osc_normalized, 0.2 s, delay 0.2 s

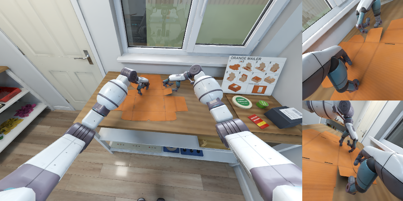R 833 -156 40, 1 28 -96, 35 90 26, 28, tips 25 24 134, 25 91 135, 9 54 93. L 825 63 19, 0 0 -100, -81 58 0, 40, tips 23 -17 148, 22 -100 150, 8 -54 93. Base. Head 0 48. Camera 170 -1 621, 67 0 -74, 0 -100 0

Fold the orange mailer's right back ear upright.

[-0.004, 0.097, 0.091, 0.221, -0.004, 0.004, 0.59, 0.000, 0.000, 0.000, 0.000, 0.000, 0.000, 0.000, 0.000, 0.000, 0.000, 0.000, 0.000, 0.000, 0.000, 0.000, 0.26, -0.004, 0.007, 0.000, 0.000, 0.000, 0.000, 0.000, 0.000, 0.000, 0.000, 0.000, 0.000, 0.000, 0.000]
